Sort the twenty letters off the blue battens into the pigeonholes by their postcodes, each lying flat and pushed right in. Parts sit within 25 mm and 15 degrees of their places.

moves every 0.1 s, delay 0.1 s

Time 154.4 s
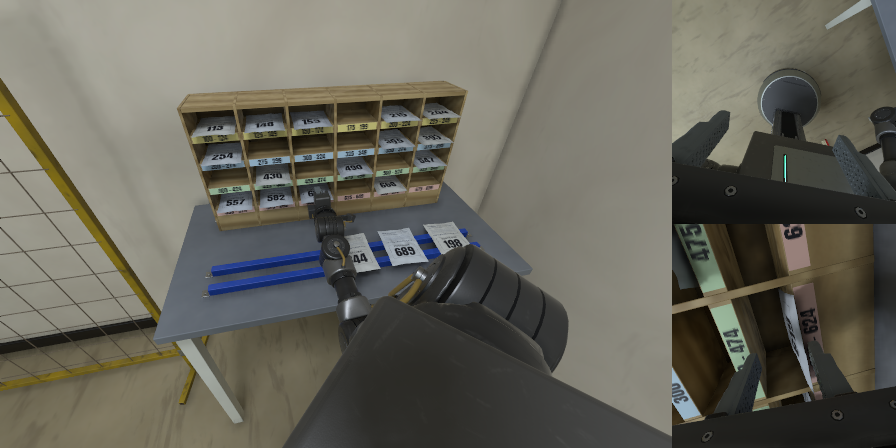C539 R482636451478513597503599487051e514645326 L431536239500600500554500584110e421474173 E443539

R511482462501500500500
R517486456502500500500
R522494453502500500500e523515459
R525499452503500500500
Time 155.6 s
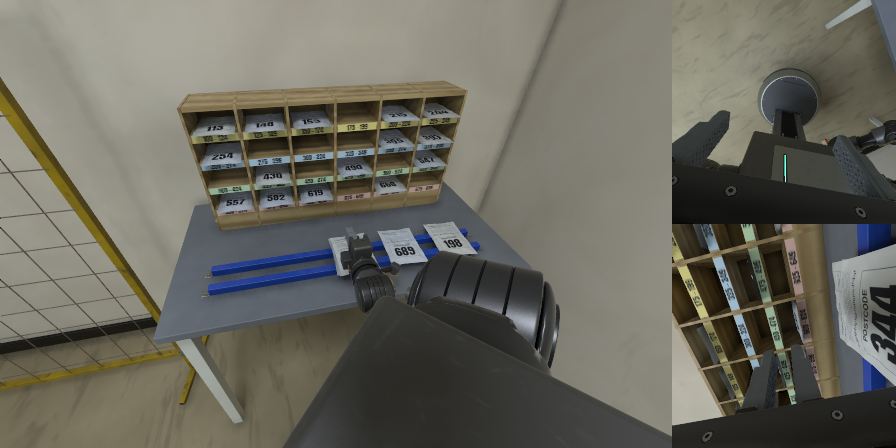C539 R508631396478504597501600496017e539654274 L431536239500600500554500584110e421474173 E443539

R523500456e543479455
R518500465502500501500e542480468
R513500477502500500500e532484480
R506501489e517491491
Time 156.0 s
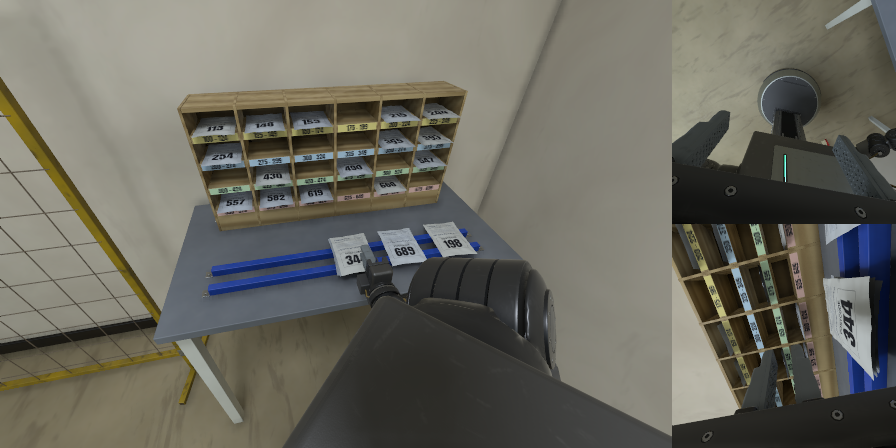C539 R517631380478501597500600499017e555646256 L431536239500600500554500584110e421474174 E443539

hold
hold
hold
hold
R500506500
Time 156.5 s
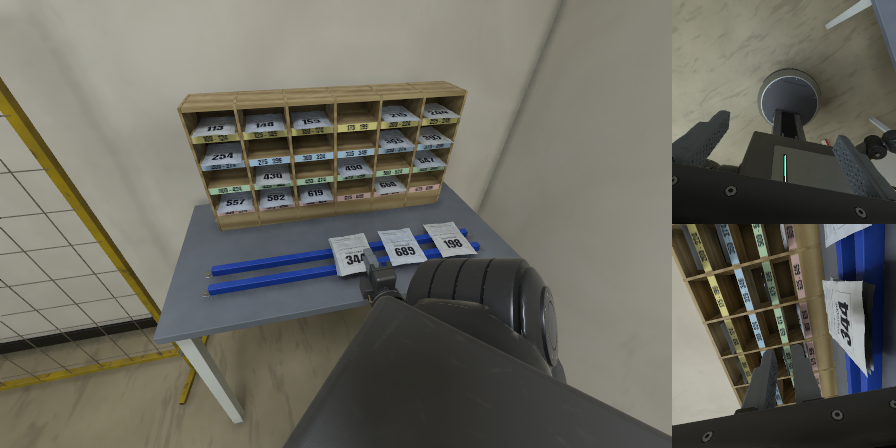C539 R518631378478500598500600500017e560644254 L431536239500600500554500584110e421474173 E443539

R499514500e507498501
R499526499e512497502
R499534499500499500500
R499540500
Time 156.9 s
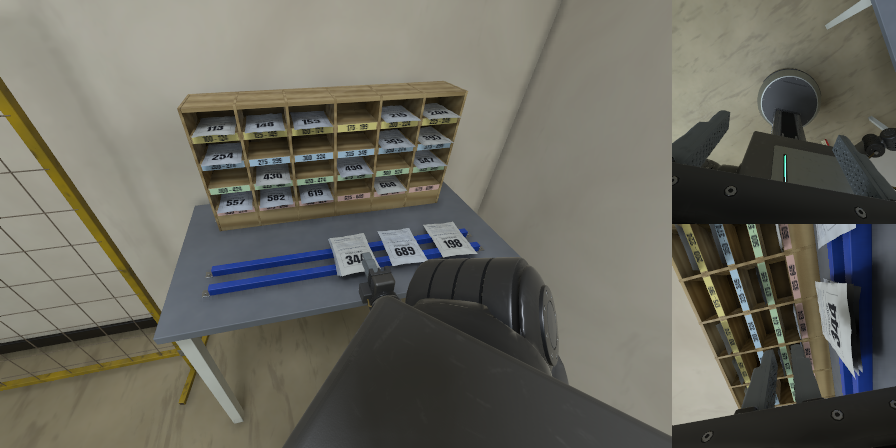C539 R518636378478500597500600500017e562643254 L431536239500600500554500584110e421474173 E443539

R498539501
R497530506
R496517511
R497507513
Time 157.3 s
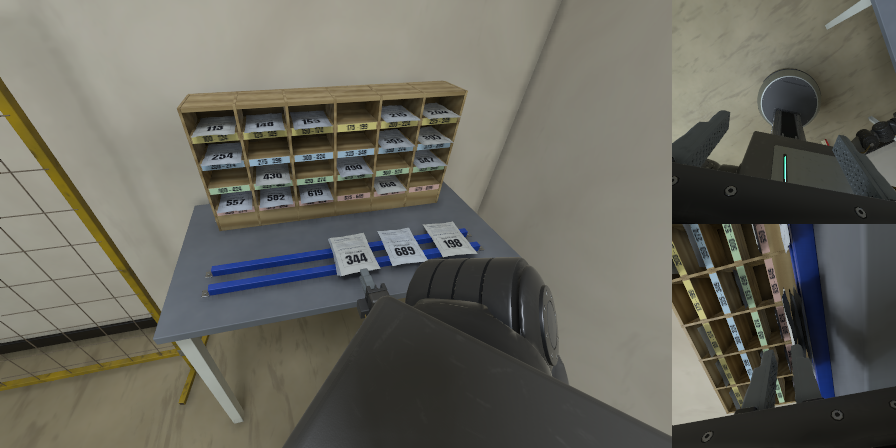C539 R517651379477500597500600500017e561644255 L431536239500600500554500584110e421474173 E443539

R498502510
R499500505
hold
hold
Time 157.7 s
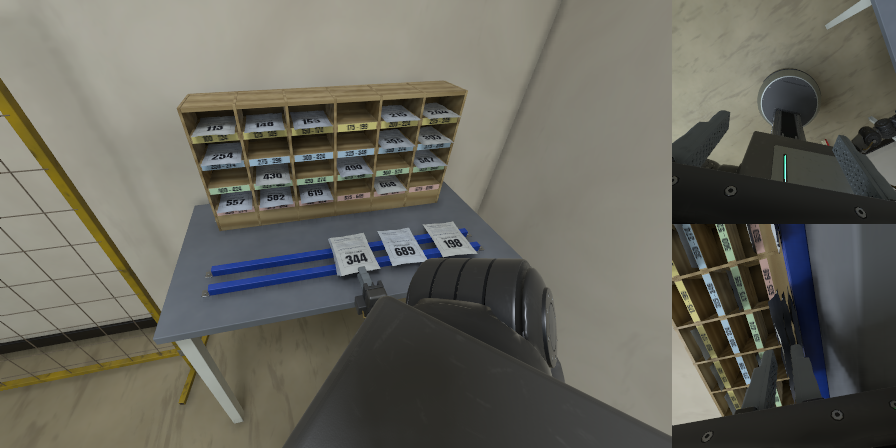C539 R516653383477500597500600500017e560646259 L431536239500600500554500584110e421474173 E443539

R500500500500500500483
hold
hold
hold
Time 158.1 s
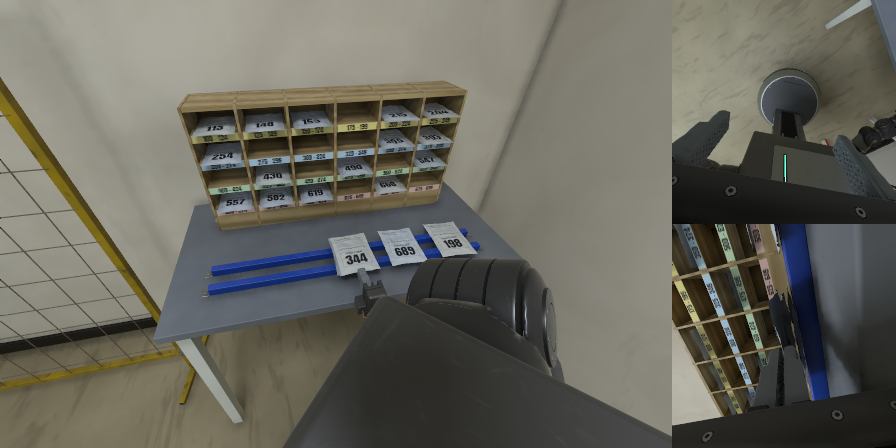C539 R516653383477500597500600500003e560646259 L431536239500600500554500584110e421474173 E443539

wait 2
R500492500
R500482499
R500468499
R501457500
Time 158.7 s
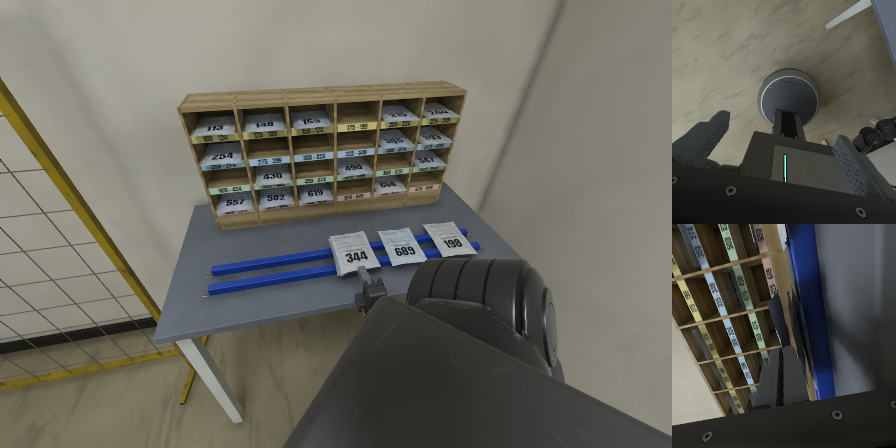C539 R516650383477500597500600500003e560646259 L431536239500600500554500584110e421474173 E443539

R503452507501500501500
R505453517502500501500
R507456527503500501500
R508459534504500500500
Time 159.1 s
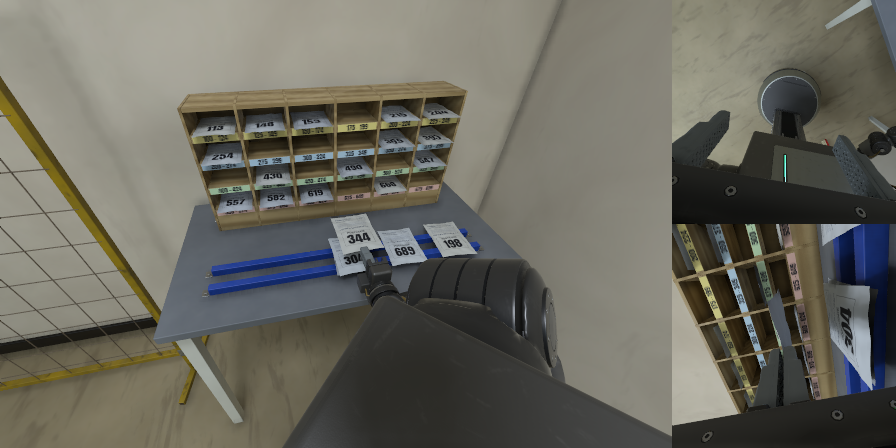C539 R517632386477499597499600501003e563646264 L431536239500600500554500584110e421474174 E443539

R509461537504500501500
R509462537504501501500
R509462536503501501500
R509462536503501501500
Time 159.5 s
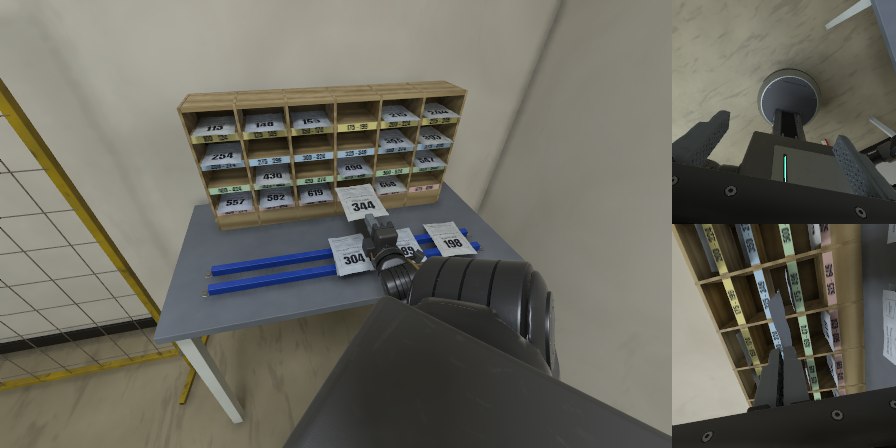C539 R520615400477494597498600506003e569647285 L431536239500600500554500584110e421474173 E443539

R508463535503500500500
R508466533503500500500
R507473526503500501500
R504482516
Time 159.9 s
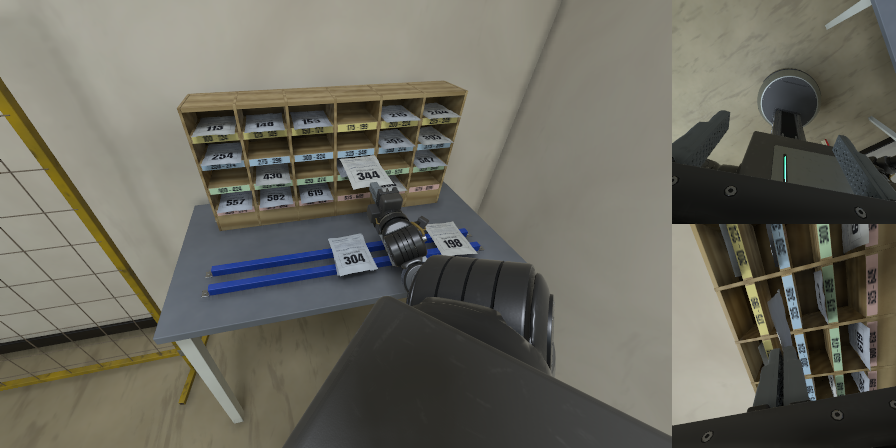C539 R524600415478490597498599510003e575642306 L431536239500600500554500584110e421474173 E443539

R502490507
R500496502
R500500500
hold
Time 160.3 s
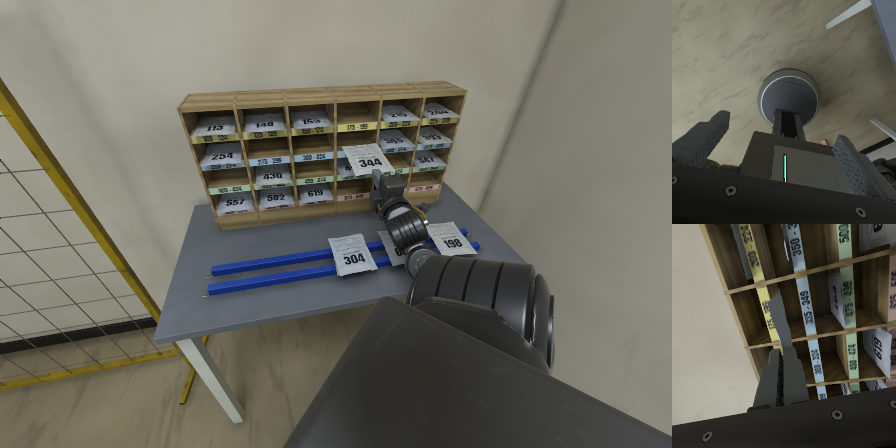C539 R525595419478488597497599511003e577640312 L431536239500600500554500584110e421474173 E443539

hold
hold
R498499507499500499500
R497498515498500499500
R494496528496500499500
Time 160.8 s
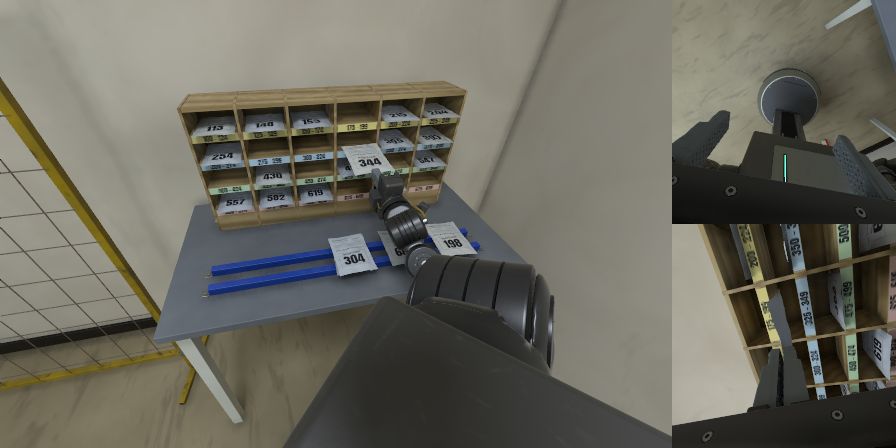C539 R524595421478489597498599511003e577639313 L431536239500600500554500584110e421474174 E443539

R491495539495500499500
R490495546494500499500
R490498548494500499500
R490502546496500499500
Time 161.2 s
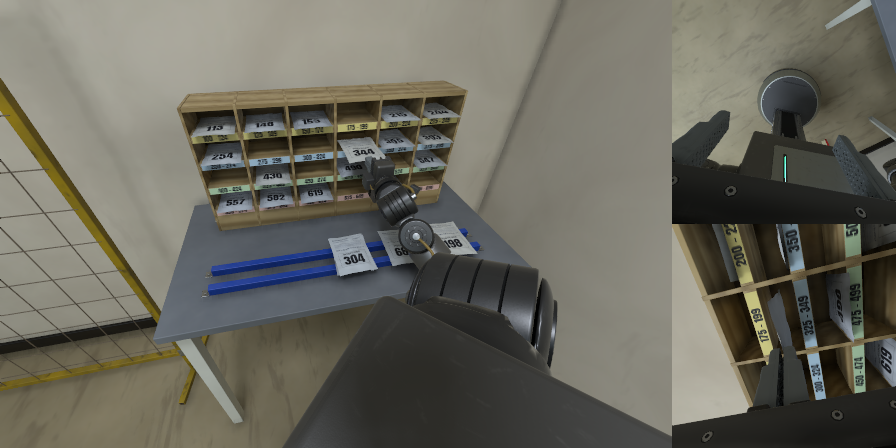C539 R521594437478496597499600504003e575634328 L431536239500600500554500584110e421474173 E443539

R490506544497500499500e487485533
R491509539e486488526
R492510535e486491521
R494508525e488494515
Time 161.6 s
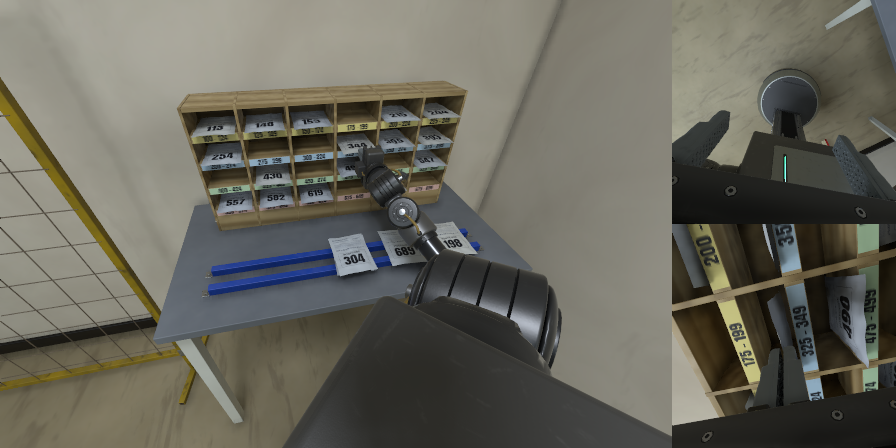C539 R517597455478500597500600500003e570627342 L431536239500600500554500584110e421474173 E443539

R497504515500500500514
R499501507
hold
hold
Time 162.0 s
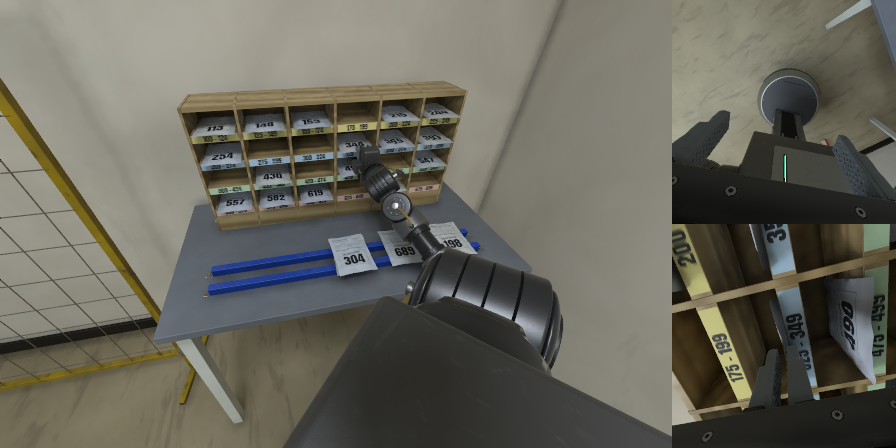C539 R515598461478500598500600500015e567626346 L431536239500600500554500584110e421474173 E443539

hold
hold
R501500491
R503500480
R506504466
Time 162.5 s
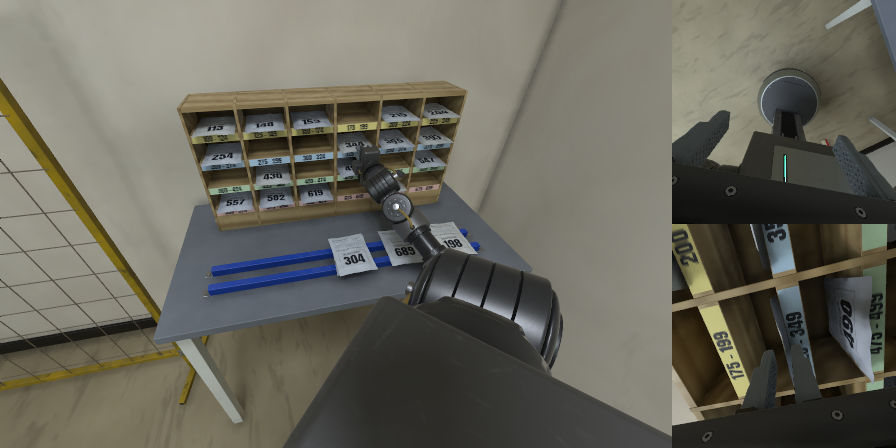C539 R516598459478500597500600500017e567626345 L431536239500600500554500584110e421474173 E443539

R507508456e515516467
R504514450e513520460
R501520449e507523456
R499524449e501524452
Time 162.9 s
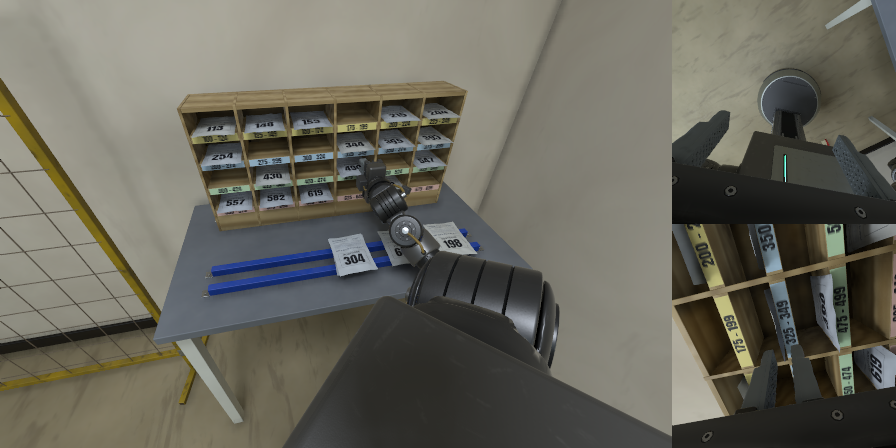C539 R518602441478500597500600500017e572632333 L431536239500600500554500584110e421474174 E443539

R499524450e498523450
R499524450e496521447
R499524450e494519445
R499524449e492516442
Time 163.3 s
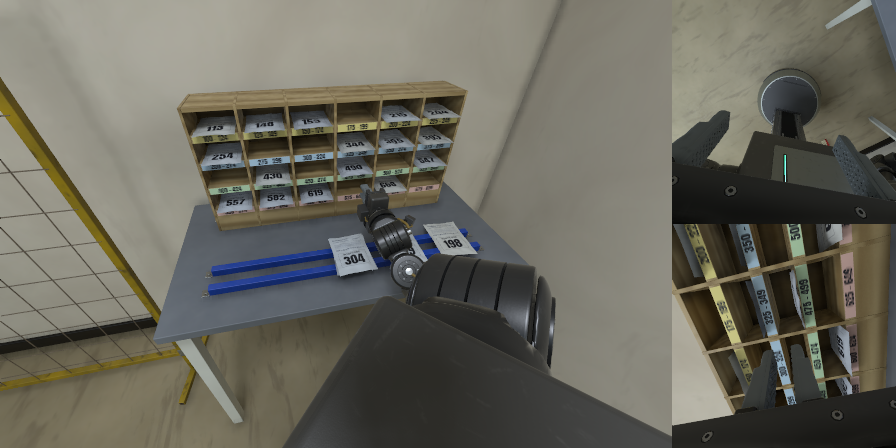C539 R518612420478500597500600500017e573642312 L431536239500600500554500584110e421474173 E443539

R499524449e491512439
R499524449e491507437
R499524449e492502437
R499523451
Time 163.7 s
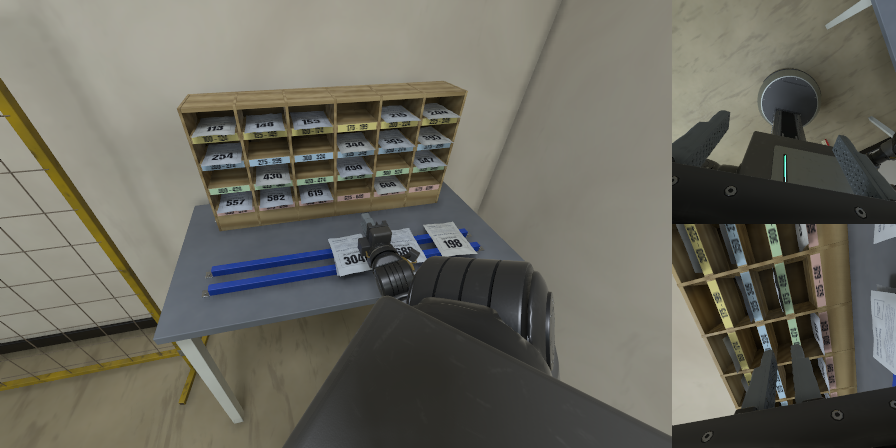C539 R518622399478500597500600500017e570647288 L431536239500600500554500584110e421474173 E443539

R499522453
R499517464
R499512476
R499506488
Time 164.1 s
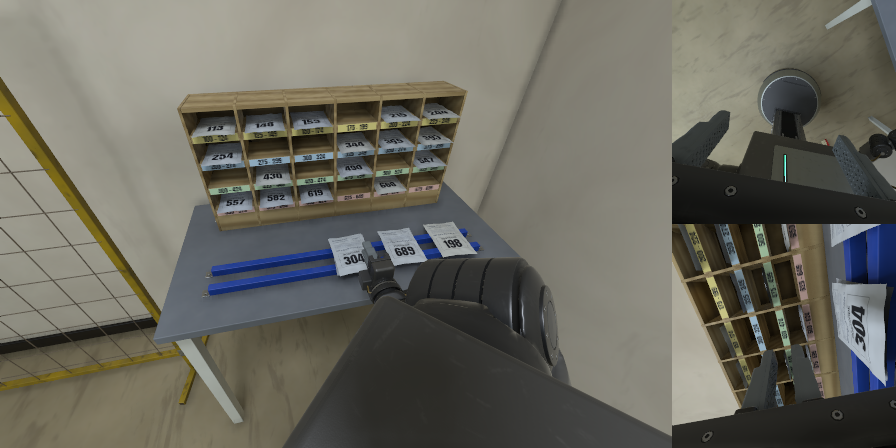C539 R517630382478500598500600500017e568644265 L431536239500600500554500584110e421474174 E443539

hold
hold
hold
hold
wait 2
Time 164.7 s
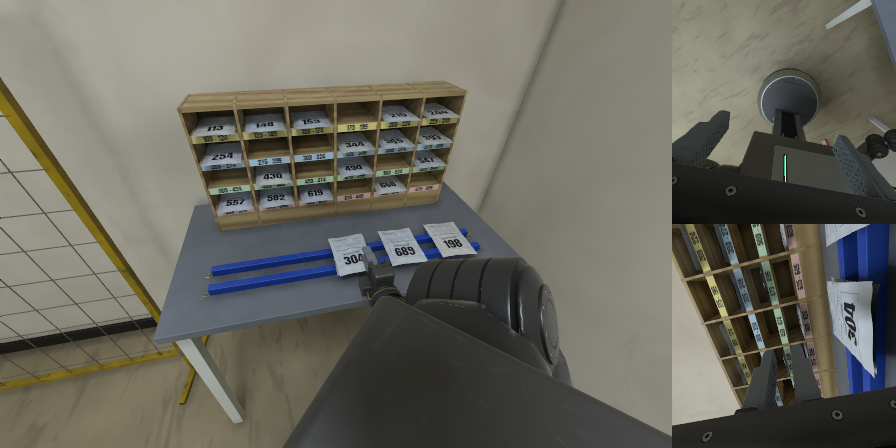C539 R517631380478500597500600500017e567643261 L431536239500600500554500584110e421474173 E443539

R500501501
hold
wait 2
R499506500
R499515500
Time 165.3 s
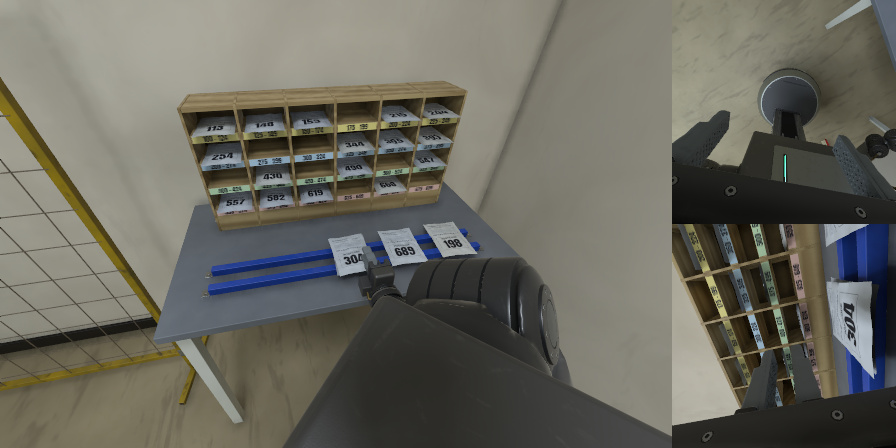C539 R517631380478500597500600500017e567644261 L431536239500600500554500584110e421474173 E443539

R498527499500499500500
R498538499
R497543499500499500500
R497542500500498500500
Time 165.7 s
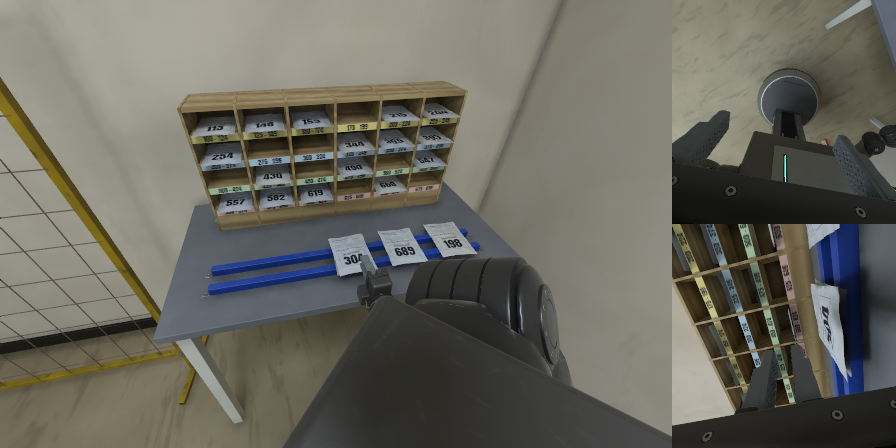C539 R517641380477500597500600500017e567643259 L431536239500600500554500584110e421474173 E443539

R496532506
R496520511
R497508513
R498503510
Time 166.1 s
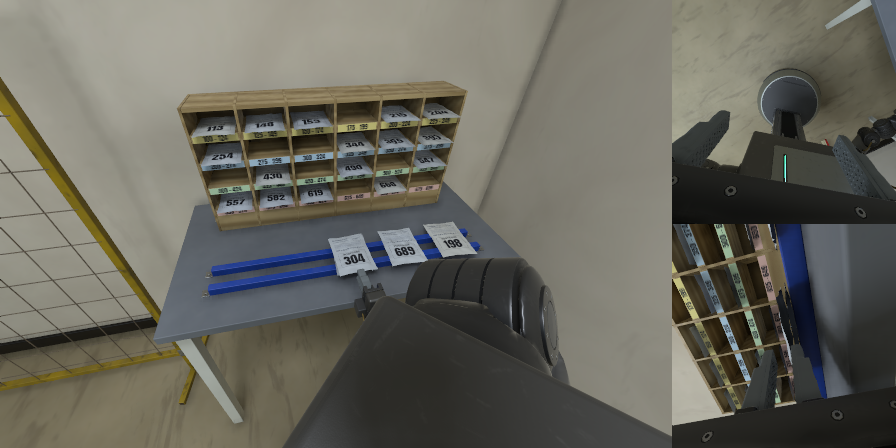C539 R515655382475500597500600500017e565645262 L431536239500600500554500584110e421474173 E443539

R499500506
hold
hold
R500500500500500500483
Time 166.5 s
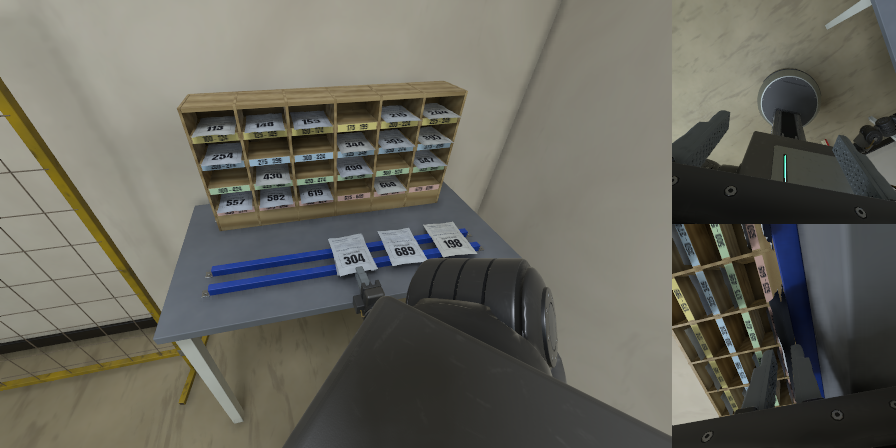C539 R515655385475500597500600500017e564646264 L431536239500600500554500584110e421474173 E443539

hold
hold
hold
hold
hold
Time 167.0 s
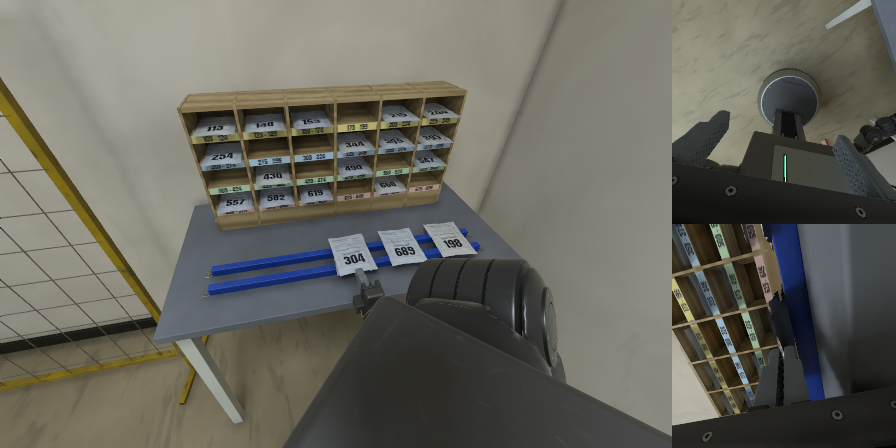C539 R515655385475500597500600500003e564646264 L431536239500600500554500584110e421474173 E443539

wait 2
R500492499
R500481499
R500467498
R500456499
